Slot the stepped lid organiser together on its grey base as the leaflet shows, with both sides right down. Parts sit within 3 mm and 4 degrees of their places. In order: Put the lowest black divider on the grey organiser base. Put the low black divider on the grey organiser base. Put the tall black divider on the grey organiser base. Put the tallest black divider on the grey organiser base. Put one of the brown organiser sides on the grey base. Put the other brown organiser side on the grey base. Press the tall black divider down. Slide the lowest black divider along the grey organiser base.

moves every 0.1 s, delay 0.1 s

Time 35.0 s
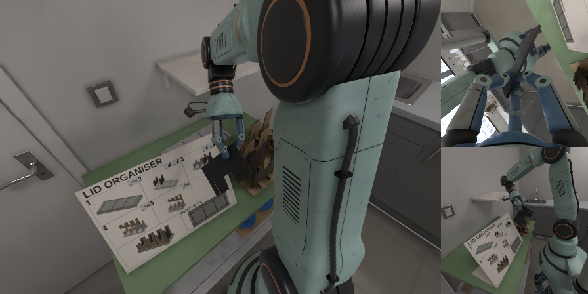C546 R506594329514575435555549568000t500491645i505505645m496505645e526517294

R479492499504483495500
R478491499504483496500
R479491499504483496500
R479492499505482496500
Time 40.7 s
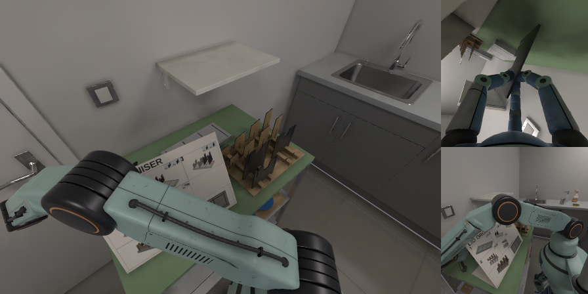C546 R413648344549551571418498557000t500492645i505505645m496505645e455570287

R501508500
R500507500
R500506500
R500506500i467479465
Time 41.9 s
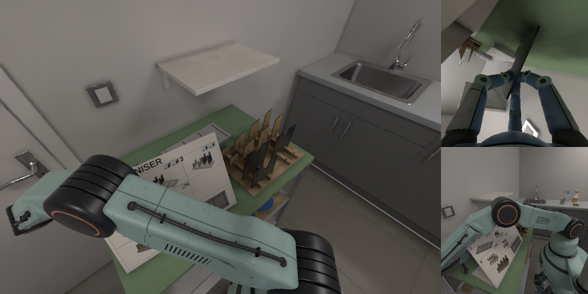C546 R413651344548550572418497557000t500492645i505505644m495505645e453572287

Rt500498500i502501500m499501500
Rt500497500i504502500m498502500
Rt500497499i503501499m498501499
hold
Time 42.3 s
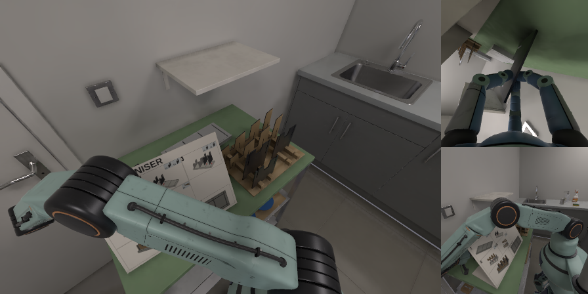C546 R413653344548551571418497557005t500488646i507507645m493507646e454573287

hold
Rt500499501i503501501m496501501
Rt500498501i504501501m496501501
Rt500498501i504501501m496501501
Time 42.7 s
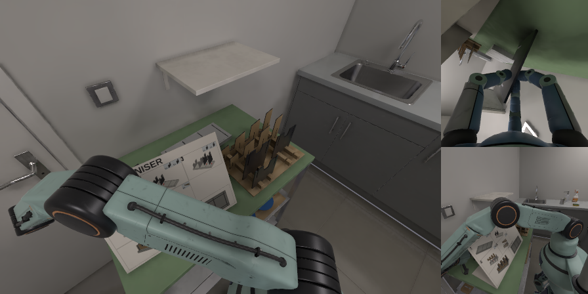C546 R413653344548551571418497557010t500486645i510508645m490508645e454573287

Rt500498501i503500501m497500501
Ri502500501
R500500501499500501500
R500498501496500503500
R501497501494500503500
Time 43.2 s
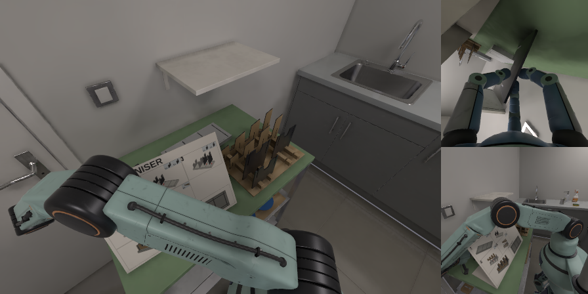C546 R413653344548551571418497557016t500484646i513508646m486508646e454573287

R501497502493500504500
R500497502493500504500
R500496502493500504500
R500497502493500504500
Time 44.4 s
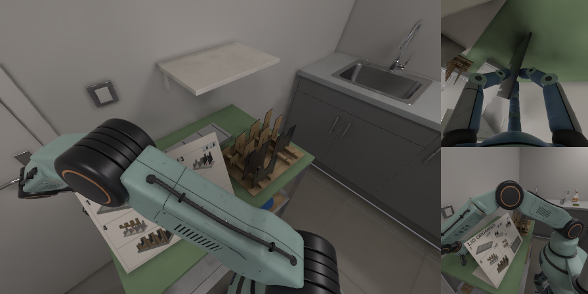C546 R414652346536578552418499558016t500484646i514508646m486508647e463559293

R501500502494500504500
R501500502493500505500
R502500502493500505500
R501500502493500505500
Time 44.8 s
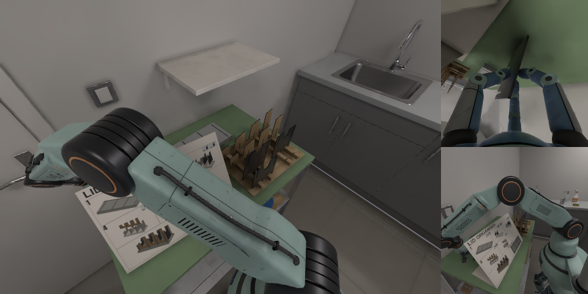C546 R414652347531585544418499558016t500484646i514508646m486508647e466555295

R501501502494500505500
R501501502494500504500
R501500501493500504500
R501500502493500505500
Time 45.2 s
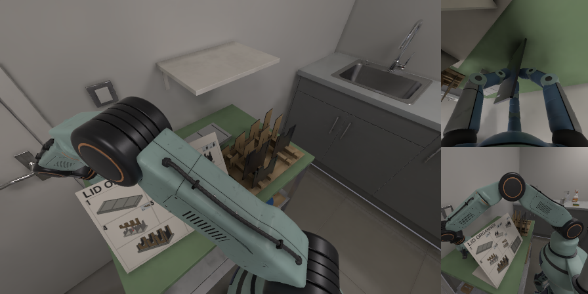C546 R414653347525590535418499558016t500484646i514508646m486508647e469553298

R502500502494500505500
R502501501494500505500
R501501502493500505500
R501500503493500504500
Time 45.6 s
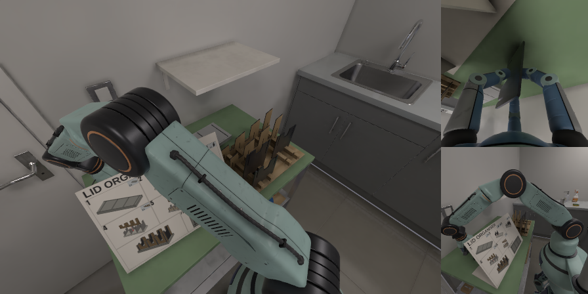C546 R415653347518595526418499558016t500484646i514508646m486508647e472550300

R501500502493500504500
R501501502494500505500
R501501502494500505500
R502500502493500505500
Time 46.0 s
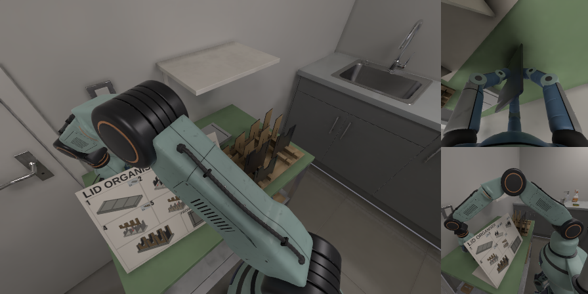C546 R415653348511598517419499558016t500484646i514508646m486508647e475549303

R502500502493500505500
R501501502494500505500
R501501502494499504500
R501501502493499504500
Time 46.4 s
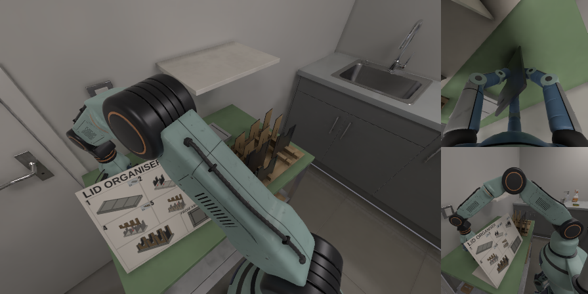C546 R415654349504600507419499558016t500484646i514508646m486508647e477548306

R501501502493500505500
R501501502494500505500
R502501502494500505500
R502501502493500504500
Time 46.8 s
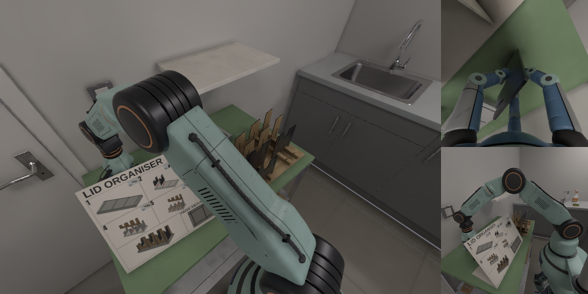C546 R416654349497600497418499558016t500484646i514508646m486508647e480548309

R501501502493500504500
R501501502494500505500
R502501502494500505500
R502501502494500504500
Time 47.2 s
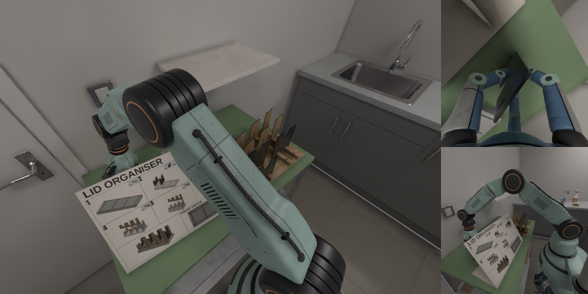C546 R416655349491599487418500558016t500484646i514508646m486508647e482548312

R501501502493500504500
R501501502493500505500
R501502502494500505500
R502502502494500504500
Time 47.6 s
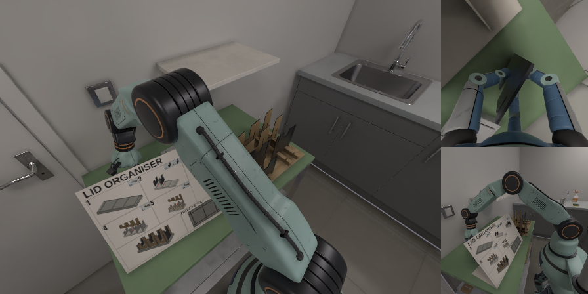C546 R416655350484596478418500558016t500484646i514508646m486508647e483550316

R502501502493500504500
R501501502493500505500
R501502502494500505500
R501502501494500505500
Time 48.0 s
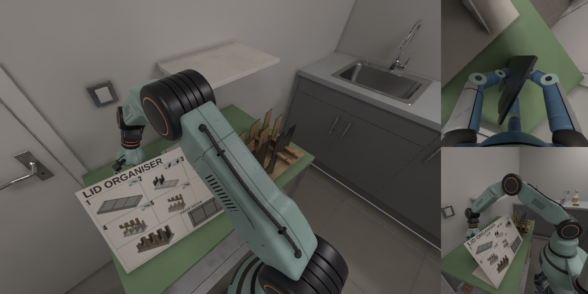C546 R417655351478592468418500558016t500484646i514508646m486508647e485552320

R501502502493500505500
R501501502494500504500
R502502502494500504500
R502502501493500505500
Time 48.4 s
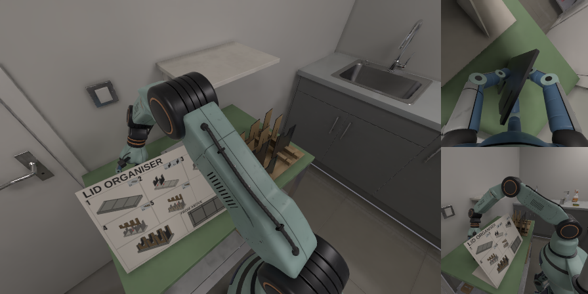C546 R417656351471587460418500558016t500484646i514508646m486508647e486555323

R501502501493500505500
R501501502494500505500
R501502502494500505500
R501502502493500504500
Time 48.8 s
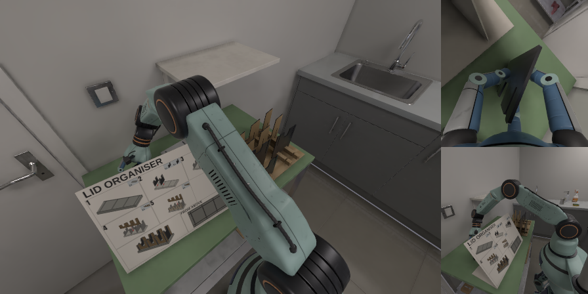C546 R417656351465580452418500558016t500484646i514508646m486508647e487558327

R502502502493500504500
R502502502494500505500
R501501501494500505500
R501502501493500505500
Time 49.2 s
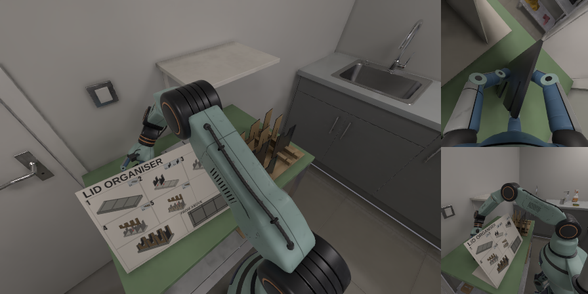C546 R418657352460573444418500558016t500484646i514508646m486508647e488562331

R501502502493500505500
R501502502494500505500
R501502501494500504500
R501502501494500504500
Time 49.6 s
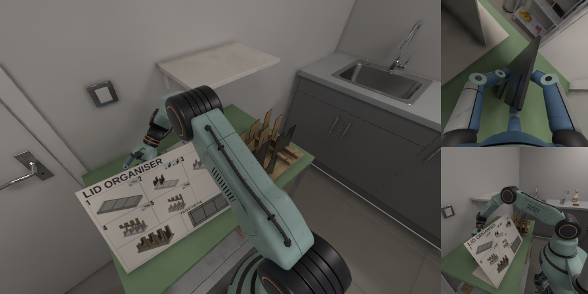C546 R418657352455564437418500558016t500484646i514508646m486508647e488567334

R501502502493500505500
R501502502493500505500
R501502501494500505500
R501503501494500505500
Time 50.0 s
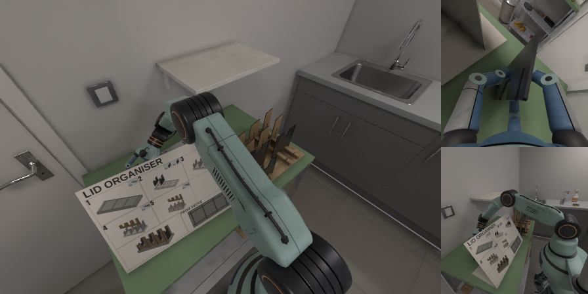C546 R418658353451554431418500558016t500484646i514508646m486508647e489573338

R501502501493500505500
R501502501493500504500
R501502501494500504500
R501502501495500504500
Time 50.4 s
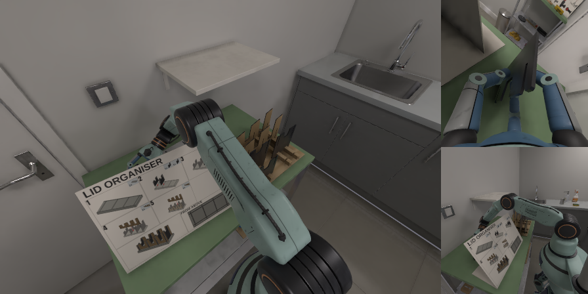C546 R419658353448544427418500558016t500484646i514508646m486508647e490579341

hold
hold
hold
R500501500498500501500
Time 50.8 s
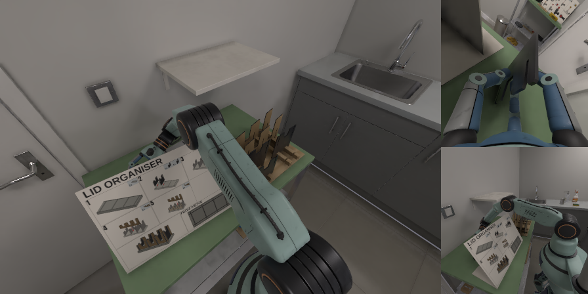C546 R419659353447539425418500558016t500484646i514508646m486508647e490582342

R500501500497500502500
hold
R500501501499500501500
hold
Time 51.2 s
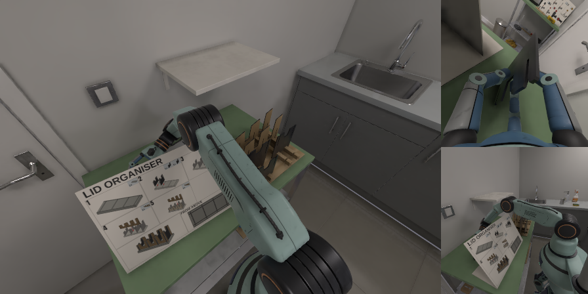C546 R419659353446536424418500558016t500484646i514508646m486508647e490584343

R500500500
hold
hold
hold
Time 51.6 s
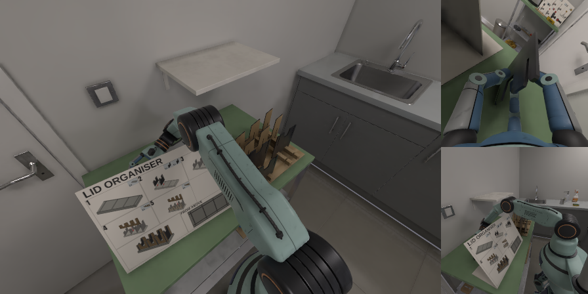C546 R419659354446535424418500558016t500484646i514508646m486508647e490585343

R500501498t500505500i496498500m504498500
R499501496500499499500
R498501496501499499500t500505500i496497500m504497500
R498501496t500505500i496497500m505497500
Rt500499500i496497500
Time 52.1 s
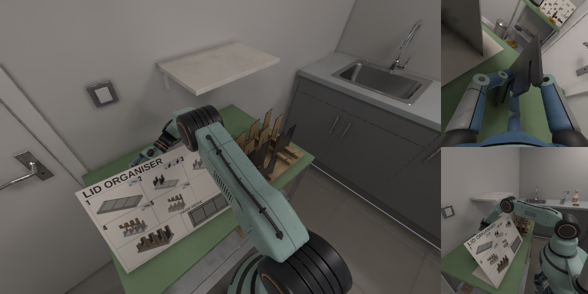C546 R419659352447536423418500557009t500488647i510506647m489506647e489584342

Rt500499500i495497500m500500499
Ri497498499m499500499
Rt500516492i486491490m516490490
Rt500528483i473484476m530482476
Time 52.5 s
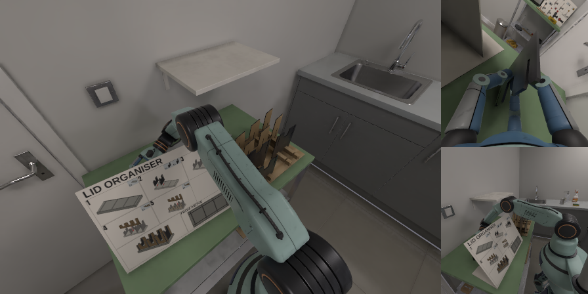C546 R418659352447536423418500557006t500487647i507505647m491506646e489584342

R500499500t500535475i466479463m537478463
R500493500t500533476i465479463m535479463
R500487500t500531476i466479463
R500483500
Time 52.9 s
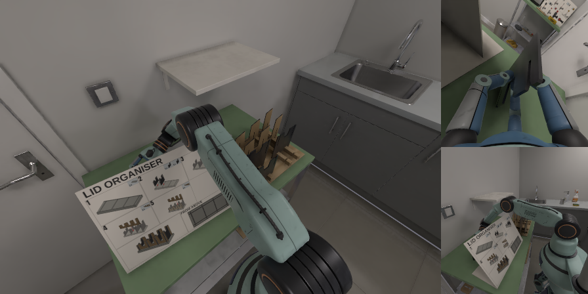C546 R418658352447536423418500557000t500491646i505504645m495505645e489583342

R500483500
R500485500
R500488500
R500493500
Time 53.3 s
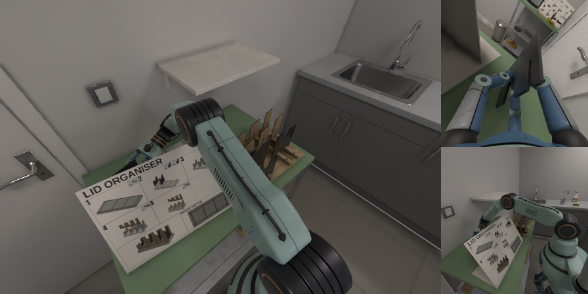C546 R418651352447536423418500557000t500491646i505504645m495505645e490578341

hold
hold
hold
hold
R504499505502497498500
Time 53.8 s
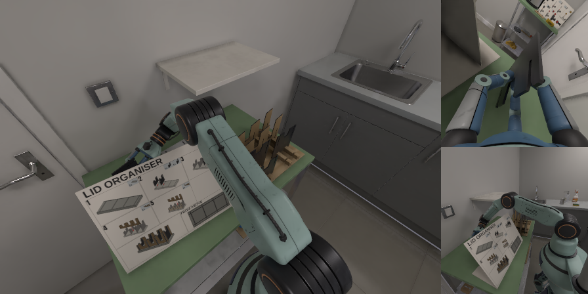C546 R418650352447536423418500557000t500491646i505504645m495505645e490577340

R508498510505494497500
R511496514509492495500
R511495515511490494500
R510495514512489494500
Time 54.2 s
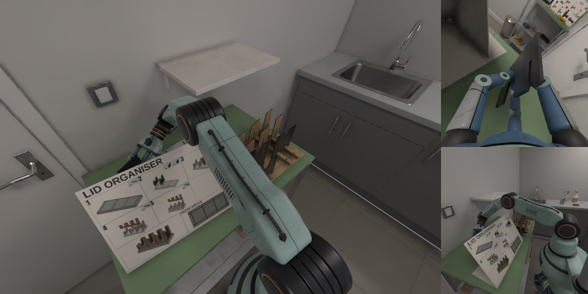C546 R422649356457547423413500549000t500491646i505504645m495505645e491577341

R509496513513489494500
R509495512514488494500
R509495511514488494500
R508496510514488495500
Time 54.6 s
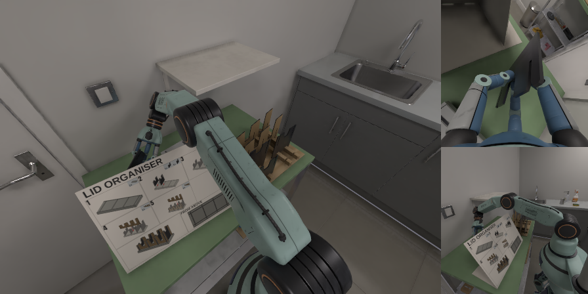C546 R427647362475565428405500532000t500491646i505504645m495505645e489578340

R507496510514488496500
R507496509515488497500
R507497509515488498500
R507497509514488498500
